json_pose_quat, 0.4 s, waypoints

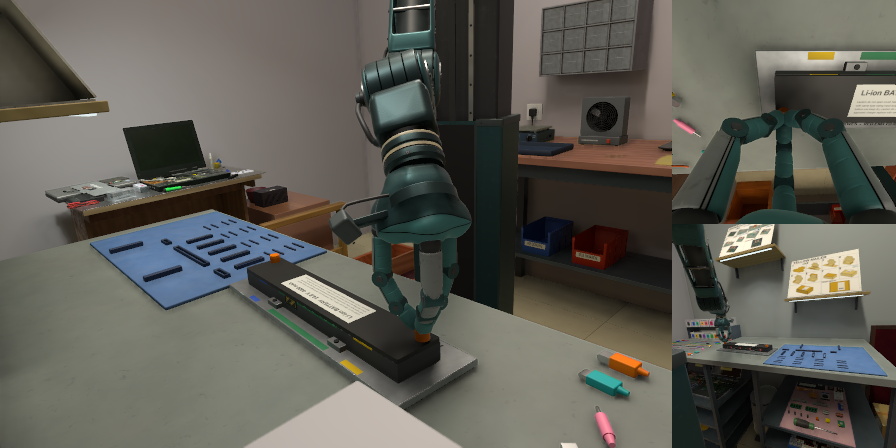R 553 274 917, 0 0 -100, -70 -71 0, 0, tips 0 -8 153, 7 4 153, -6 4 153. Base. Camera 943 507 1161, -72 -63 -29, -64 77 -8
{"arm": {"position": [0.553, 0.274, 0.917], "rotation": [0.000, -0.925, 0.379, -0.002], "gripper": 0.000, "thumb": [0.000, -0.008, 0.153], "index": [0.007, 0.004, 0.153], "middle": [-0.006, 0.004, 0.153]}, "base": [0.000, 0.000, 0.000]}

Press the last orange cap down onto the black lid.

{"arm": {"position": [0.551, 0.273, 0.905], "thumb": [0.000, -0.004, 0.150], "index": [0.001, 0.000, 0.150], "middle": [-0.001, 0.000, 0.150]}}
